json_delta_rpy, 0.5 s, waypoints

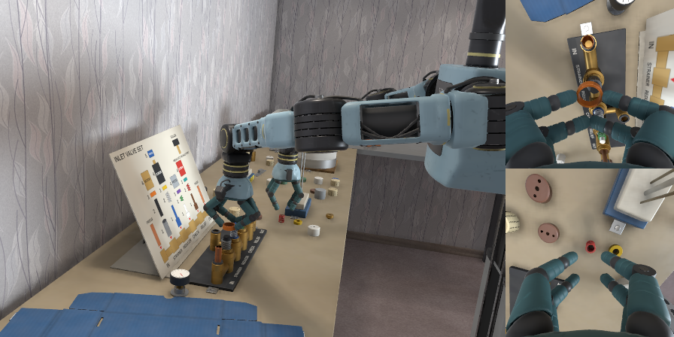R 478 -341 865, 0 0 -100, -94 -34 0, 31, tips 19 -24 131, 19 23 131, -19 24 131, -19 -24 131. L 544 29 911, -1 0 -100, 99 -16 -1, 26, tips 19 21 109, 19 -22 109, -19 -7 108, -19 7 108. Base. Camera 281 1087 1348, 20 -95 -25, -97 -22 7

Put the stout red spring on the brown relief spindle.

{"right": {"position": {"x": -0.4, "y": -0.4, "z": -7.3}, "rotation": {"roll": -0.1, "pitch": 0.0, "yaw": -0.1}, "thumb": {"thumb_x": 0.0, "thumb_y": -0.4, "thumb_z": -0.7}, "index": {"index_x": 0.0, "index_y": -0.1, "index_z": 0.1}, "middle": {"middle_x": 0.0, "middle_y": 0.1, "middle_z": -0.1}, "ring": {"ring_x": 0.0, "ring_y": -0.1, "ring_z": -0.1}}, "left": {"position": {"x": 6.0, "y": -8.7, "z": -8.2}, "rotation": {"roll": -0.2, "pitch": -0.6, "yaw": -0.4}, "grip": 0.10, "thumb": {"thumb_x": 0.0, "thumb_y": -1.9, "thumb_z": -1.2}, "index": {"index_x": 0.0, "index_y": 4.0, "index_z": -1.7}, "middle": {"middle_x": 0.0, "middle_y": 1.9, "middle_z": -1.1}, "ring": {"ring_x": 0.0, "ring_y": -1.4, "ring_z": -1.0}}}
